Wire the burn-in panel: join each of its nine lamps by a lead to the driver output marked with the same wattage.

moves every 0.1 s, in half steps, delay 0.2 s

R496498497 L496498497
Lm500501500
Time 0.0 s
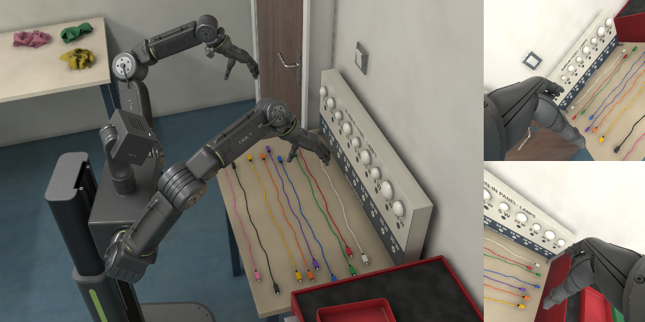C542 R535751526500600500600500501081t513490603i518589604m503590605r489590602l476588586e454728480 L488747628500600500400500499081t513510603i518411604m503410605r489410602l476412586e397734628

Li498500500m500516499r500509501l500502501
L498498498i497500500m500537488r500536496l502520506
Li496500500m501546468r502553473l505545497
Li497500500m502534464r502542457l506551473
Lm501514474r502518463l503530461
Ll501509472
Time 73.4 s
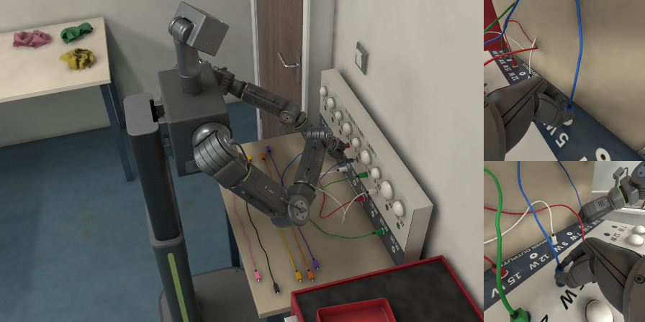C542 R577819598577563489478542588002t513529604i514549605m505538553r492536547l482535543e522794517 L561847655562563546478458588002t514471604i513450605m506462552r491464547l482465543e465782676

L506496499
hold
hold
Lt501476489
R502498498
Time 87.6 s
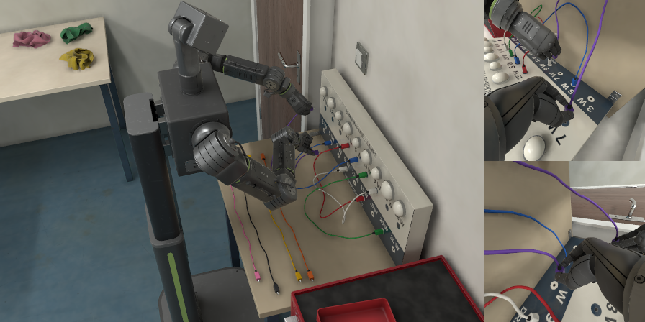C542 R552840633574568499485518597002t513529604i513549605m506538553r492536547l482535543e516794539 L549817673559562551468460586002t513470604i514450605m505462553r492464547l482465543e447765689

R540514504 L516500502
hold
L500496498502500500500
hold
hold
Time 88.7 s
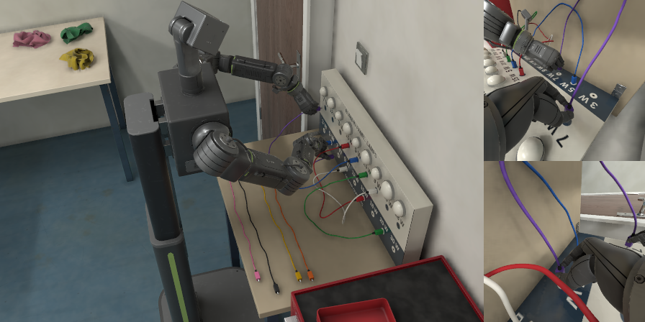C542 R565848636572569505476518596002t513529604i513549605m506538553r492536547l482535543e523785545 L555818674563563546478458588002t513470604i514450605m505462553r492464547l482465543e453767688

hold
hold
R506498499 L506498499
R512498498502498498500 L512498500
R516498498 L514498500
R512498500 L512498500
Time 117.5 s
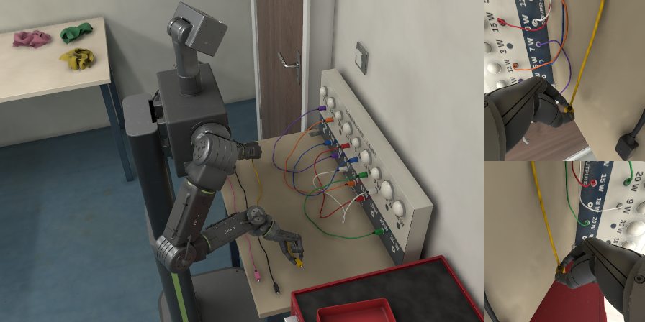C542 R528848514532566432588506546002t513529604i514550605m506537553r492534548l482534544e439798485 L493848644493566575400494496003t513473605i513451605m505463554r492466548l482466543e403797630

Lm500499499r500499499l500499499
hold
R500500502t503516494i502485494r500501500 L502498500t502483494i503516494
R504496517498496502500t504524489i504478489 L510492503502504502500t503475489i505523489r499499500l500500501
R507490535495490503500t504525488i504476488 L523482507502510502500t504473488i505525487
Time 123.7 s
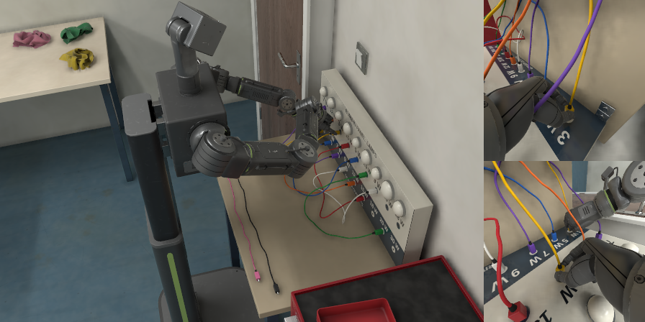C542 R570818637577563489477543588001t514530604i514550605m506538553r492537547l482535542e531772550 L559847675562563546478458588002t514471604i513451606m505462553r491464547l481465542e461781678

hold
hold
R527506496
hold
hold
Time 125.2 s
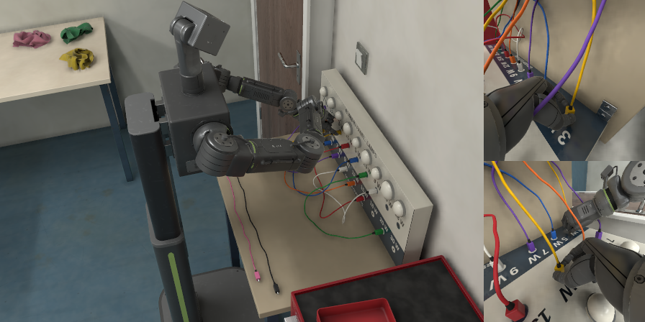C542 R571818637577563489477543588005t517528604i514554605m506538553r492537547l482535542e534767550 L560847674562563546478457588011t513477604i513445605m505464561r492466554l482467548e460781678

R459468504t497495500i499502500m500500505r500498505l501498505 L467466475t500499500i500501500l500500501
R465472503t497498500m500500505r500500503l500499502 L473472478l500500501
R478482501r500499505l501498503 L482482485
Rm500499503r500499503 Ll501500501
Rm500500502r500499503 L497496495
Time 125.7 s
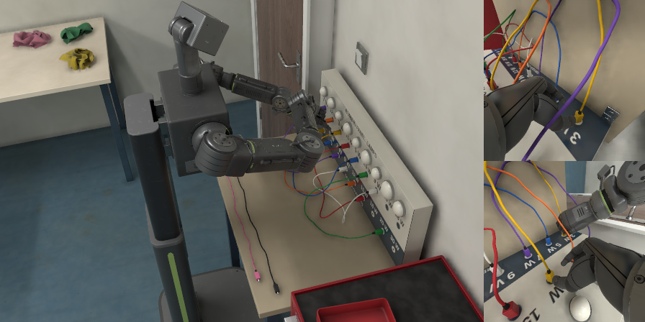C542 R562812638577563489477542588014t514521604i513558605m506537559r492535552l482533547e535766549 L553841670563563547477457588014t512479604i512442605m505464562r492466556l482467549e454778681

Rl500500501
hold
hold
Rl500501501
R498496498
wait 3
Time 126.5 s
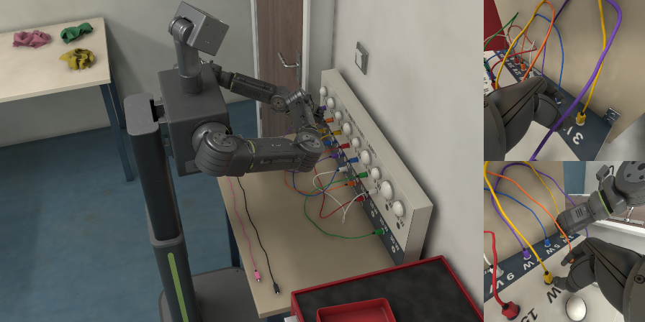C542 R561811638577563489477543588014t513521604i513558605m506537562r492534556l482533550e535766550 L552840669563563547477457588014t512479604i512442605m505464562r492466556l482467550e453778682

R483494491502506500500t500501500i500498500 L490494497500496498500t500498500i500502500
R466492481504510499500t500504500i500495499r500500499 L483490493498492498500t501497500i501503500
R445494458510514499500t500501500i500499500r499500500 L471484490497486495500t500499500i500501500
R437500432518514501500t500503499i500496499r500500499 L462478486497482495500t500497499i500503499
R439512402526514504500t500499500i500501500r500500501 L452472485497476493500t501492498i501508498m500500498r500500498l500500499
R446520381531512507500 L446468482497472493500t500499500i500501500m500499500r500500499l500501500
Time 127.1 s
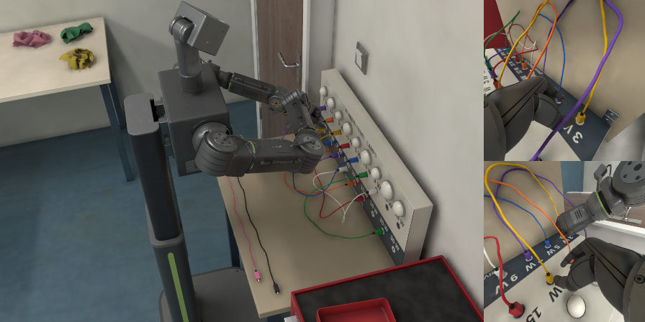C542 R557810636577563487481541590010t513523604i513555605m506537562r492534555l482533550e535767547 L550839669561562548474459587011t513477604i513444605m505464562r492466556l482467550e450777682

R452526368533510511500 L442466482495468491500t500496499i500504499m500500499r500500499l500500499
R455528364533510513500e488544347 L442466482495468491500t499505501i499495501m500500501r500500501l500500501
R457530364531512512500r500500499 L442468482495468489500
R457532366529514512500 L440474479495468491500
R457532366527518510500 L440480479495466491500
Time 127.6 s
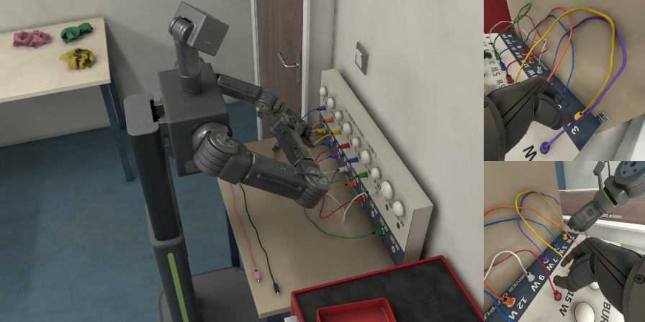C542 R546814613572569496488519597011t513523604i513556605m506537562r492534556l482533550e536778520 L539833666554561558455463581005t513473603i513448604m505463561r492466555l482467549e439777682

R457532366525522510500 L439486477495466491500
R455530366523524507500e427510360 L439494475495466491500
R454530368523526507500e420500367 L440500471495468491500
R456530368520530505500e415490377 L440506471497468492500
R456532370518532505500e411482386 L440510469497468492500
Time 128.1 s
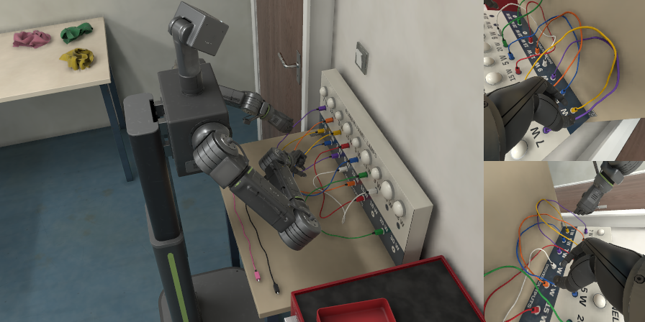C542 R537821585566575501500498600011t513523604i513556605m506537562r492534555l482533550e525784488 L526829662543561567434470569011t512477604i513444605m505463562r492466555l482467550e426781676

R456532370518536501500e408474396 L440514469497468492500
R454532370518538499500e410466406 L440516469495468491500
R454532372514540498500e419462420 L440516469495468491500
R456532372512540502500e431454431 L440516469495468491500
R458530373507538507500e446444440 L440516469495468491500
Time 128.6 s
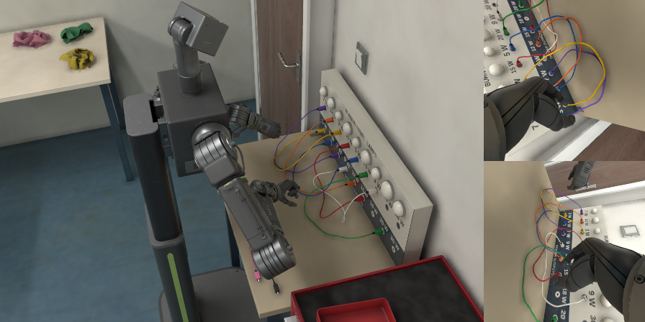C542 R528827557564577497524484596011t513523604i513556605m506537562r492534555l482533550e506780463 L513831655530561574418477552011t512477604i513444605m505463562r492466555l482467550e412789660

R460530373506538513500 L440516471495468491500
R461528377503536519500 L440516471495468491500
R462528383503536523500 L440516471495468491500
R470524403495538521500 L440516471495466491500
R475520422490540517500 L440516471495468491500
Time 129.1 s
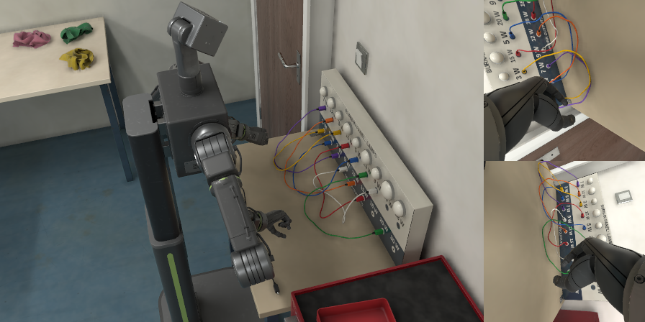C542 R519834529556581485551480584011t513523604i513556605m506537562r492534555l482533550e495768450 L500834649516562577407485532011t512477604i513444605m505463562r492466555l482467550e400792640

R481516439482542512500 L441516471495468491500e464480414
R483514447478542509500 L443516472495468493500e470478439
R486516460479538507500e459534504 L449516476495470493500e479482461
R488516472481534503500e415544504 L454516479497474493500e485484478
R489518476480532499500e371556510 L460518482497474493500e490490486
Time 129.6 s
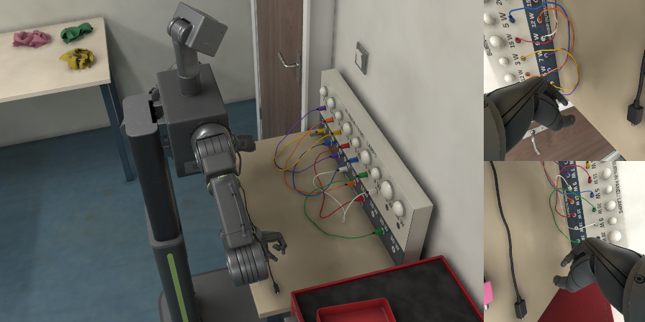C542 R513839511540585466574492566011t513523604i513556605m506537562r492534555l482533550e492763447 L487838642502564576401492509011t512477604i513444605m505463562r492466555l482467550e391788621

R492518475479536495500e343564526 L462522482497474493500e497496493
R492522471475538492500e334568547 L466528485495472493500e502502498
R492526469475540492500e337568565 L471536488495472493500e509510505
R492530473475538492500e362562577 L481538493495476493500e513514506
R493534481481532493500e394554578 L488534496497480495500e514516500
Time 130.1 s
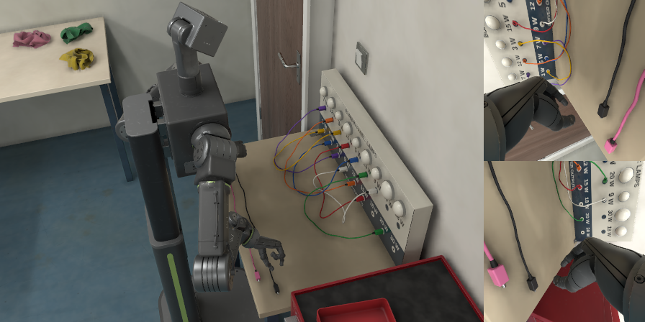C542 R511842504528579445589500545011t513523604i513556605m506537562r492534555l482533550e467774450 L477842638490567574401497490011t512477604i513444605m505463562r492466555l482467550e390786618

R495532489489524494500e428540564 L496526499496486497500
R499522496495514495500
L502506500
L500502500500500500500
hold
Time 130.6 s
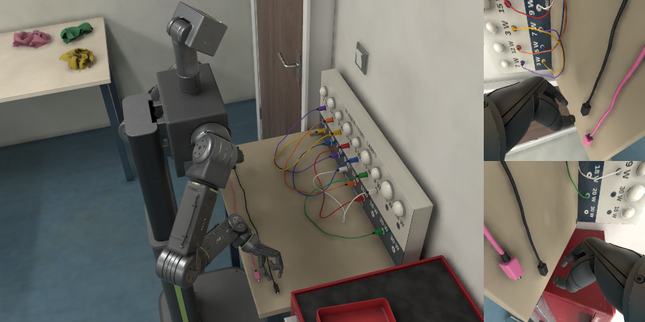C542 R509849499518570431597500525011t513523604i513556605m506537562r492534555l482533550e446785463 L474849637483569570403501476011t512477604i513444605m505463562r492466555l482467550e392789618

R502500502
hold
hold
R503502505 L501500504
R505502505 L503502507
hold
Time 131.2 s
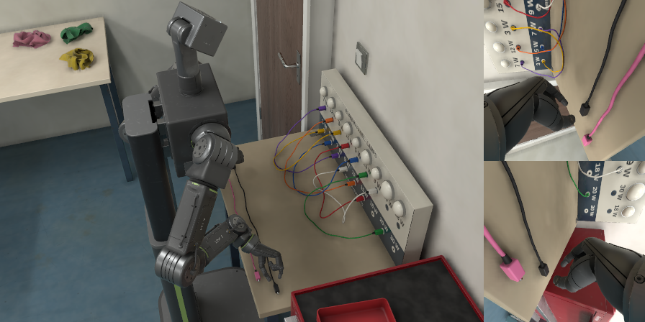C542 R509849499518570431597499524011t513523604i513556605m506537562r492534555l482533550e445785464 L474849636483569570403501476011t512477604i513444605m505463562r492466555l482467550e392789618

hold
hold
R501514496t500501500i500499500e489502508 L497514504t500499500i500501500
R499526492500498502500t500503500i500498500e477504517 L497526506t501497500i501502500
R499536490t501507499i501493499m500500498r500500498l500500498e475508523 L497536508500502502500t501492499i501507499m500500498r500500498l500500498
R501536494t500501500i500499500m499500500r500500501l501500500e478510523 L499536506t501500500i499500500m500500501r500501500l501500500
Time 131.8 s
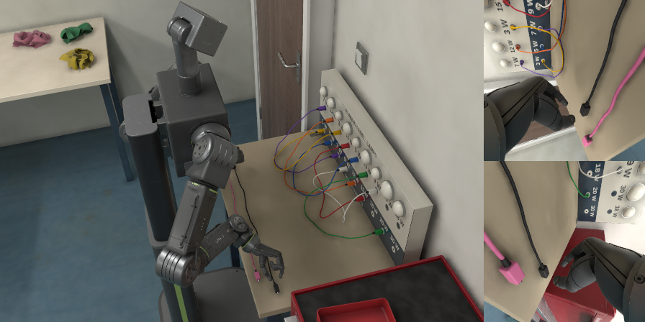C542 R510850499518570431597499524011t513523604i513555605m506537562r492534555l482533550e445786465 L474850637483569570403501476011t512477604i513444605m505463562r492466555l482467550e392789618

R503532496i499502501r500500501e484512524 L499534504t500496499i500504499m500500499r500500499l500500499
R502528500t499497501i499503501m500500501l500500501e487512522 L502530502t499503501i499497501m500500501r500500501l500500501
R502520500 L502520500i500498501
Lt500503501
hold
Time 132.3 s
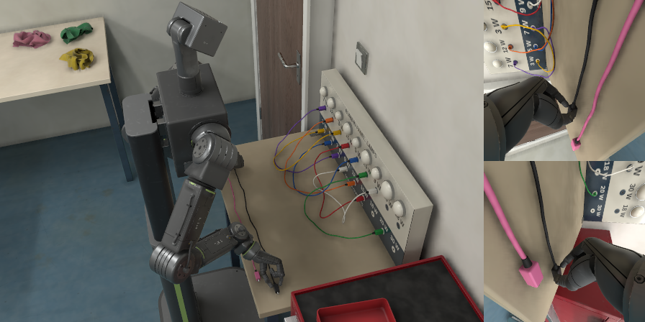C542 R510857498518570431597500525008t513525604i513554606m505537562r492534556l482533550e441788469 L474857638483569570403500477005t513473604i513448605m505463561r492466555l482467549e394791619

Rt500504500i500496500 Lt500496500i500503500
Rt500506500i501494500 Lt500494500i500506500
Rt500506500i501494500 Lt500494500i500506500
Rt500502499i500497499 Lt500498500
Rt501506498i501493498r500500499l500500499 Lt501494498i501506498r500500499l500500499
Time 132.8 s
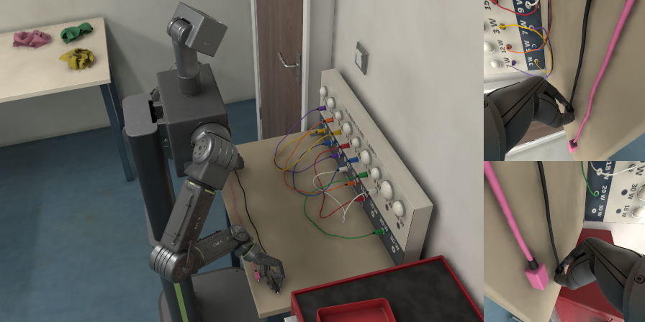C542 R510858498518570431597500525005t512527605i513551606m505537562r492534556l482533550e440788470 L474858638483569570403500477005t512473605i513448606m505463562r492466556l482467550e395791619

Rt501512496i502488496m500500497r500500497l500500498 Lt501489496i502511496m500500497r500500498l500500498
R500498502t502515495i503486495l501500498 L500498500t502485494i503514494r500500497l501500498
R499486506i502487495r500500498l501500498e484498512 L503488496l501500498
R498474512498498500500i502486494m500500497r500500498l501501498e471496518 L503476492t501485495i502514495m500500497r500500498l501499498
R500468516496490501500r500500498e475490508 L506468487502510502500r500500498
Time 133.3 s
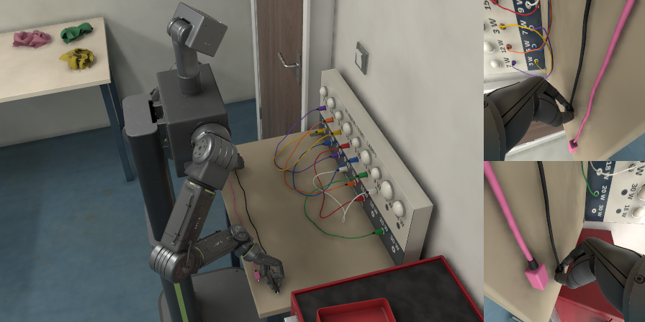C542 R510858498518570431597500525003t513528604i514550606m505537560r492534553l482533549e440788470 L474858638483569570403500477002t513471604i514450606m505463560r492466554l482467548e395791619

R500468516493480503500i502486495m500500497r500500498l500500498 L506468485503520505500m500500497r500500498l500500498
R499468518491472505500 L507468483505528507500
R499468520491468505500m500500498r500500498l500500498 L509468483505532509500t502486496m500500498r500500498l500500498
R501470518493472505500 L508472485505528509500
R502478514493478503500m500500498r500501498l500501498 L508478489503524507500m500500498r500499498l500499498
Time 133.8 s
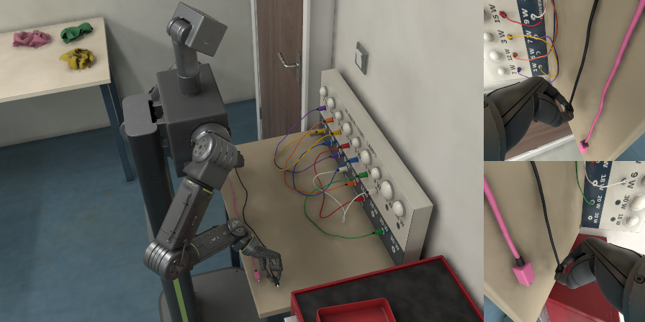C542 R509852501523568431594502534003t513528604i513550606m506537556r492534551l482534546e437786470 L475852636488568573401498485002t512471604i513449606m506463556r492467551l482467546e392789620

R501486508495486503500 L505488493
hold
R500498502500498500500 Lt503486495m500499499r500499499l500499499
Rm500501499r500501499l500501499
hold
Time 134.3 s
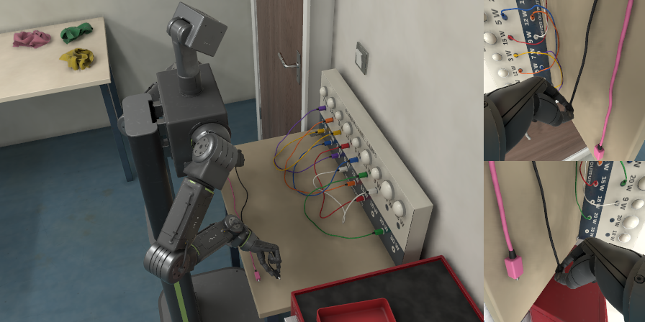C542 R510848503532566432588507548003t513528604i513550606m506537554r492534548l482534543e438783466 L477848633496566575400494500002t512471605i513449606m506463554r492466548l482466543e391787625

hold
Lm500500499r499499499 B500499500
B500491500
R502500500 B499477501
B498463501
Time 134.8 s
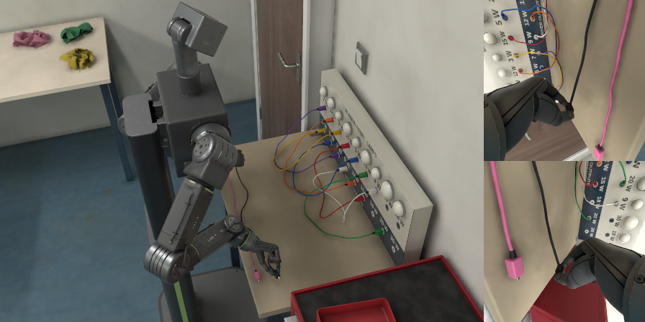C542 R510848503532566432588506548003t513528604i513550606m506538553r492535547l482535543e438783466 L477848633496566575400494500002t513471605i513449606m506462553r492465547l482465543e391787624

B498459501
L501496490 B499465501
B499480501
hold
hold
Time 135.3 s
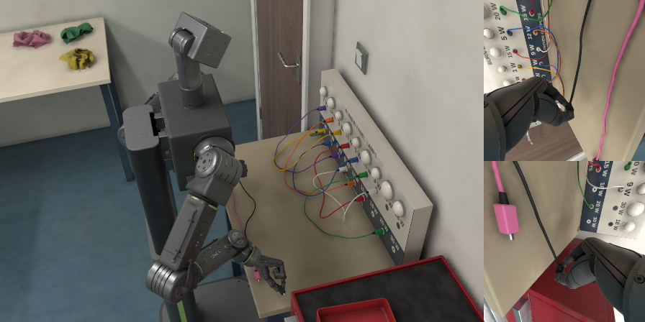C542 R513848487532566433588506548003t513528604i513549606m506538553r492535547l482535543e442783450 L480847616496565576400494500002t513471605i513449606m506462552r491464547l482465543e394787609

hold
hold
hold
hold
hold
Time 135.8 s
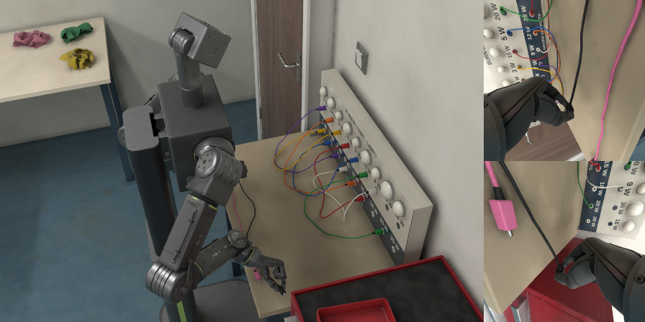C542 R513847488533566432588506548003t513528604i513550606m506538553r492535547l482535543e442783449 L479848617496566575400494500002t513471605i513449606m506462552r491464547l482465543e394787607

hold
R509498507498496500500 L513496494500504502500
R521498511498490502500t503521492i504479491r499501500 L527492480502510502500t503480492i504522491m500500501
R538496516495484503500t503526488i505475487 L548484458503516505500t503475488i505526487
R551496522493476505500i505475487 L563478444503522507500t503474488i505527487
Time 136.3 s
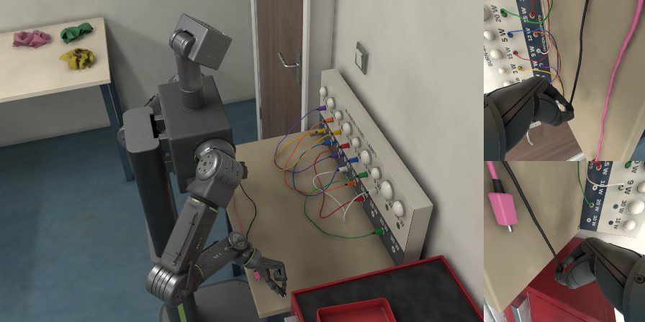C542 R513848487533566432587506548003t513528604i513549606m506538553r492535547l482535543e442783449 L480847616496566575400494500002t513471605i513449606m506462552r491464547l482465543e394787607

R563494525493472505500t504527488 L581472431503528507500t503474488
R570494530491466505500t504526488i505475487 L590468424503534508500i505527486
R576492533491464505500 L597466419505536509500e574558489
R578492533491464507500 L599466417505536509500e589560499
R578492533491464507500 L599466417505536509500e596558494
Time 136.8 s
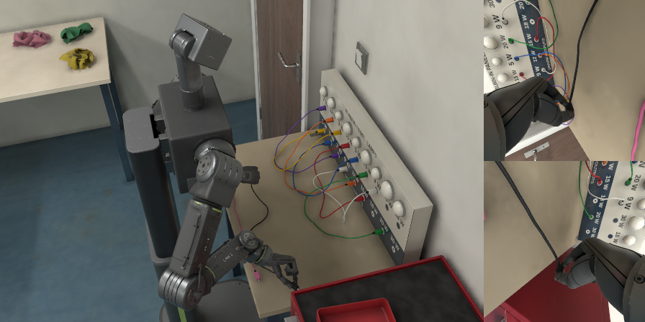C542 R524847492542564436578511562002t512529604i513549605m506538553r491536547l482535543e451786447 L494843604506564577402489517002t513470604i514450606m506462553r491464547l482465543e402795602

R578492533491464507500 L599466419505536509500
R578492533491464507500 L597466417505538511500
R576490533491464507500 L597466417505538511500
R576490533491464507500 L597466417505538509500
R576490533491462505500 L599466419503536508500
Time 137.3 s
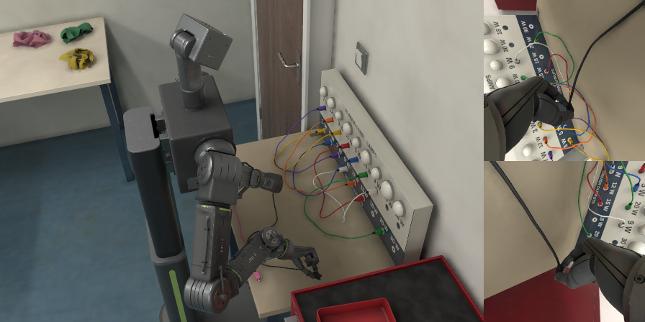C542 R541845499556561444558520579002t513529604i513549605m506538553r491536547l482535543e467789445 L516835587521561576411481541002t513470604i514450606m506462553r491464547l482465543e421806599

R576490533491462505500 L599466417503536508500e621518475
R576492533491464507500 L597466417503536508500e642514498
R576490533491464507500 L597464417505538509500e659504521
R576490533491464507500 L596466421503538507500e665492530
R576490531491464505500 L596466423503538507500e660476523
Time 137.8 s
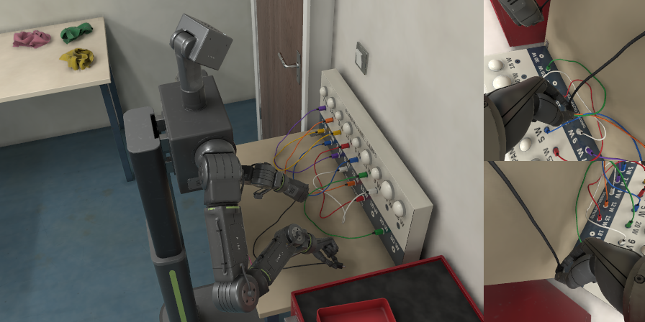C542 R558843506567560456534528590002t513529604i513549605m506538553r491536547l482535543e485789444 L538828568537561571426473562002t513470604i514450606m506462553r491464547l482465543e446811592

R574490531491464507500 L596466421503538507500e654462514
R571494528491464507500 L594464421503536507500e652446508
R567498528491464507500 L595464419503536507500e653430506
R567508526493464507500 L598466423505538511500e651414504
R569516524493466505500 L601472432506538515500e642398496
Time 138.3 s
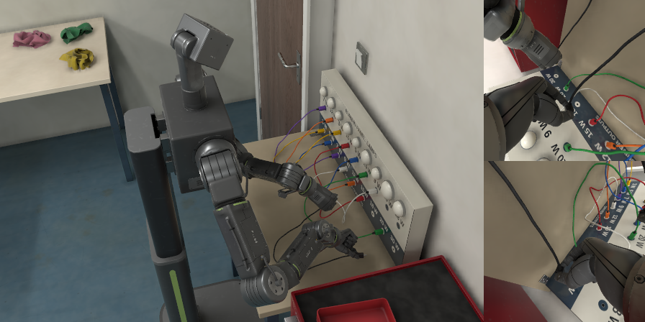C542 R575842514573561470508536593002t513529604i513549605m506538553r491536547l482535543e503785447 L559821551552560561447467578002t513470604i514450606m506462553r491464547l482465543e479806596

R566524520493468505500 L602484454506536515500e622396497
R556528516493472505500 L596498478504530513500e597404502
R545524513495478503500 L581506498501522508500e570422506
R535514511496486501500 L563508509499514506500t505474488m500500499e549440507
R521504505 L537504511e527464506
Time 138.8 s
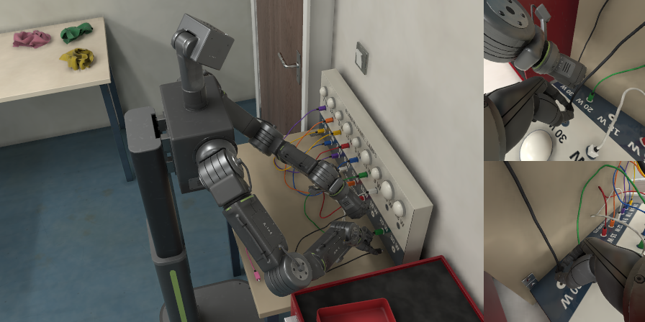C542 R590846519576563485484541590002t513529604i513549605m506538553r491536547l482535543e517781453 L581817537561562550472459587002t513470604i514450606m506462553r491464547l482465543e507787595

R508500503
hold
hold
hold
hold
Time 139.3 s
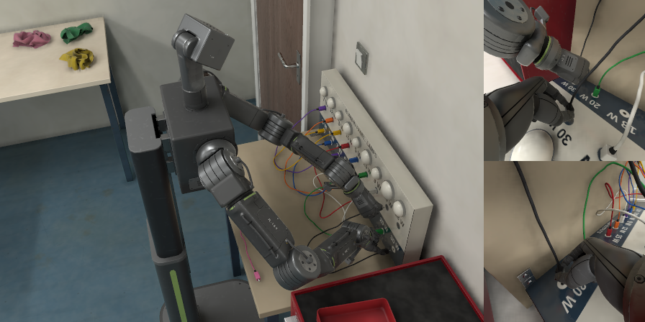C542 R595849520577563489478543588002t513529604i513549605m506538553r491536547l482535543e522780456 L590818538562564546478458588002t514470605i514450606m506462552r491464547l482465543e514779597

R496498501
R494496501 L496498501
R494496501
hold
hold
hold
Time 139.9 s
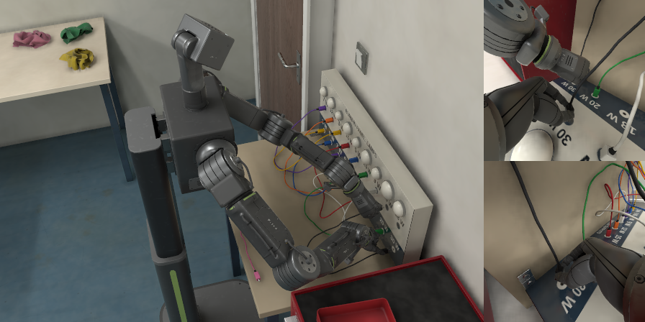C542 R594848520577563489478543588002t513529604i513549605m506538553r491536547l482535543e522780456 L590818538562564546478458588002t514470605i514450606m506462552r491464547l482465543e514779597

R504496501 L501502504
R510494497502500500500 L507504507500500498500e508488501
R514494500 L509504507e512482502
R514496502 L509502507e514480502
R509498505 L507500505e512482500
R507498507 L508498503e510484497
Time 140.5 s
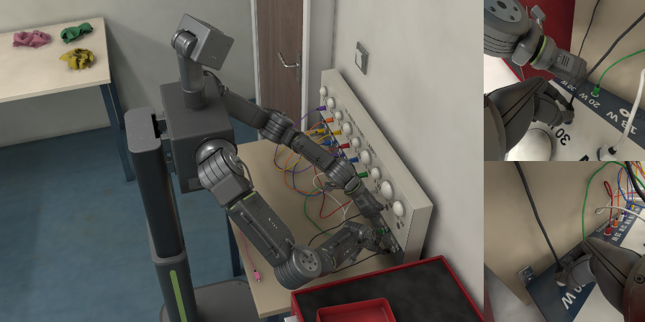C542 R596848520577563489478542588002t513529604i513549605m506538553r491536547l482535543e522779456 L591819539563563546478458588002t514470605i514450606m506462552r491464547l482465543e514778597

Le508488497
hold
hold
hold
hold
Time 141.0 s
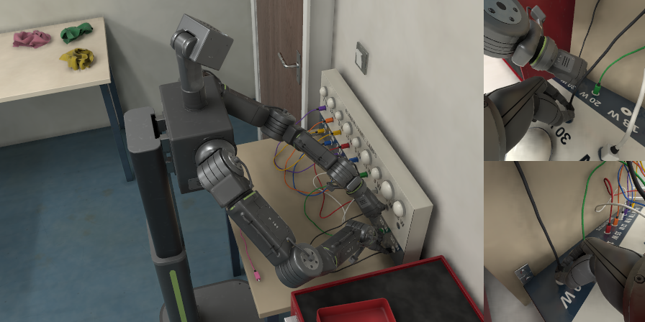C542 R598848521577563489478542588002t513529604i513549605m506538553r491536547l482535543e524779457 L593819539563563546478458588002t514470605i514450606m506462552r491464547l482465543e516775597

R500498502 L501498504
R502496502t504530486i506471484 Lt503470484i506530483e506488501
R508496503t504531485i506470483 L507498507t503469484i506531483
R512498502 L511498510i506531482e512480502
R516500502 L514500512e512480500
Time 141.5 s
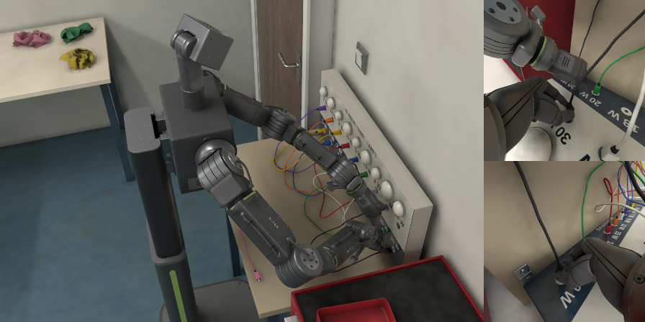C542 R598847521577563489478542588002t514529604i513549605m506538553r491536547l482535543e524779457 L593819539563563546478458588001t515470604i513450606m506462552r491464547l482465543e516775598

R518500503 L518502515e512480500
R520498503 L522502515e510480497
R522500501 L522502515e510482497
R522500501 L520502515e510482497
R520500501 L518502515t501470484e508484497
